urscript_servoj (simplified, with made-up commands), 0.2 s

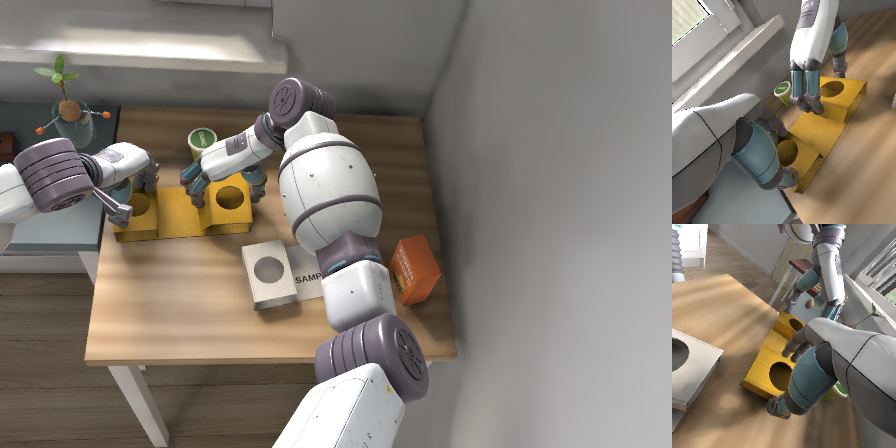R joints 53 13 -47 63 79 -87 -84, 668 36 39, -2 5 -100, -44 90 6, 80, tips 22 6 153, 30 107 155, 6 108 154. L joints 24 39 -37 114 17 -73 44, 589 178 58, 0 0 -100, -100 4 -1, 63, tips 21 -16 153, 30 -99 155, 6 -99 154. Torso joints 568. Base. Camera 74 -228 1051, 52 5 -86, 29 -95 12
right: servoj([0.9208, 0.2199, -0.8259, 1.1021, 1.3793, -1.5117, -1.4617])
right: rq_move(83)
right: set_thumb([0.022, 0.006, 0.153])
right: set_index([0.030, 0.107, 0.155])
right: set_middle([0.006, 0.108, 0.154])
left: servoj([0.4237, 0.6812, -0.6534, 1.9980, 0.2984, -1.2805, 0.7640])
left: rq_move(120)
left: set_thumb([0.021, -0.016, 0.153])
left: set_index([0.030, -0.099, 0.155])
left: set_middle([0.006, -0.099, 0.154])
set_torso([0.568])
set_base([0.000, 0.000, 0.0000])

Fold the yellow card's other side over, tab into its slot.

right: servoj([0.9255, 0.2170, -0.8246, 1.0976, 1.3808, -1.5129, -1.4637])
right: rq_move(117)
right: set_thumb([0.022, 0.012, 0.153])
right: set_index([0.030, 0.104, 0.155])
right: set_middle([0.006, 0.107, 0.154])
left: servoj([0.4167, 0.6803, -0.6567, 1.9835, 0.2932, -1.2644, 0.7635])
left: rq_move(125)
left: set_thumb([0.021, -0.019, 0.154])
left: set_index([0.030, -0.100, 0.155])
left: set_middle([0.006, -0.100, 0.155])
set_torso([0.567])
